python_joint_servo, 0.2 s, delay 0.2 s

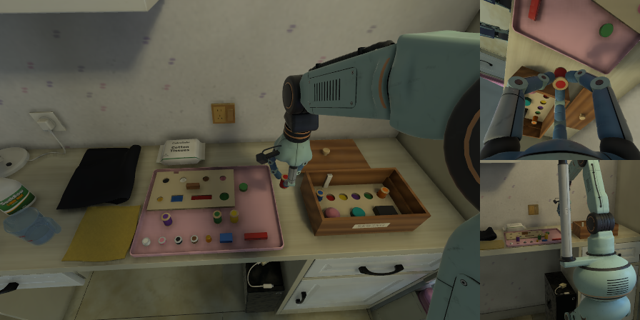R joints -8 10 101 -1 59 13, 439 60 149, -1 1 -100, 100 -8 -1, 20, tips 0 -18 145, 17 9 146, -16 9 146. Torso joints 208. Base. Head -3 46. Camera 57 206 617, 70 -3 -72, -5 -100 0
arm.servo_j([-0.134, 0.181, 1.761, -0.019, 1.029, 0.226])
arm.gripper.move(0.020)
arm.move_thumb(0.000, -0.018, 0.145)
arm.move_index(0.017, 0.009, 0.146)
arm.move_middle(-0.016, 0.009, 0.146)
torso.move(0.208)
base.move(0.000, 0.000, 0.000)
head.move(-0.049, 0.798)

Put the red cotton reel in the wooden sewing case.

arm.servo_j([0.084, 0.207, 1.739, 0.014, 1.026, -0.004])
arm.gripper.move(0.006)
arm.move_thumb(0.000, -0.010, 0.143)
arm.move_index(0.004, 0.002, 0.140)
arm.move_middle(-0.004, 0.005, 0.141)
